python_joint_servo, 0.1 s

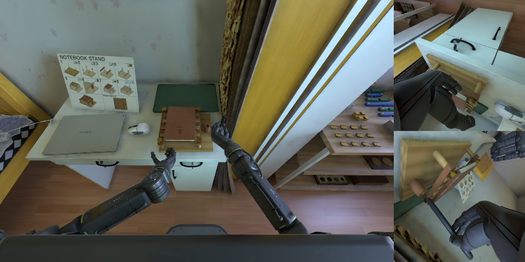R joints -4 19 -26 103 -36 -1 -46, 529 -102 930, 98 -17 8, 17 98 -8, 5, tips 13 29 104, 20 48 106, 6 45 106, -9 36 47, -19 35 43. L joints 3 36 -54 121 -30 -66 -44, 427 153 867, 81 54 -23, -32 73 60, 52, tips 13 -7 105, 17 -72 105, 3 -72 105, -11 -72 102, -23 -74 92. Torso joints 794. Base. Head 0 54. Camera 125 0 1454, 58 0 -81, 0 -100 0
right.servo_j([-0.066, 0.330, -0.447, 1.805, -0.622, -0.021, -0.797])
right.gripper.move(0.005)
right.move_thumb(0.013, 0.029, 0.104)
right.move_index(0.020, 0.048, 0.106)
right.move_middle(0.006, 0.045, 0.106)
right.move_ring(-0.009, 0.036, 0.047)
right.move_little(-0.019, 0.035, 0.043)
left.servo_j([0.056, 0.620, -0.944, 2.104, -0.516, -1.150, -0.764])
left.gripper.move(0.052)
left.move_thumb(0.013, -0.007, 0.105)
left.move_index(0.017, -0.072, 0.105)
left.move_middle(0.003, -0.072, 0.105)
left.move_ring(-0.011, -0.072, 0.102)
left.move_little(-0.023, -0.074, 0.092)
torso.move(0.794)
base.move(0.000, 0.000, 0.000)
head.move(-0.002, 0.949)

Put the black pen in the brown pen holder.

right.servo_j([0.103, 0.246, -0.502, 1.633, -0.644, -0.031, -0.817])
right.gripper.move(0.000)
right.move_thumb(0.015, 0.042, 0.100)
right.move_index(0.019, 0.041, 0.104)
right.move_middle(0.005, 0.039, 0.102)
right.move_ring(-0.009, 0.036, 0.046)
right.move_little(-0.018, 0.035, 0.043)
left.servo_j([-0.045, 0.614, -0.786, 2.158, -0.474, -1.099, -0.475])
left.move_middle(0.003, -0.071, 0.105)
head.move(-0.004, 0.949)
